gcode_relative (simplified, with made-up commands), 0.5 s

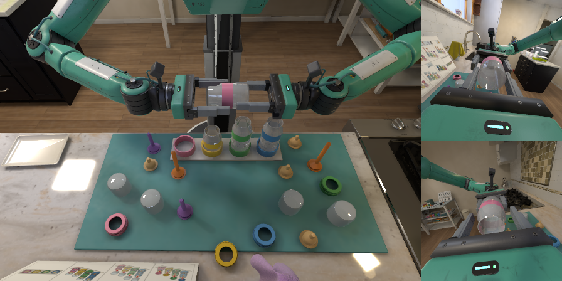R 480 -10 278, -1 100 -1, 100 1 0, 84. L 479 30 278, 0 -100 2, -100 0 0, 58. Base. Camera 905 -28 668, -60 -3 -80, -2 100 -2

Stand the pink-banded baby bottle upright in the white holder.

T1 G91 G1 X-0.1 Y0.0 Z-0.8 A0.0 B0.0 C0.0 S50.1
T2 G91 G1 X0.0 Y0.0 Z0.0 A0.0 B0.0 C0.0 S48.3
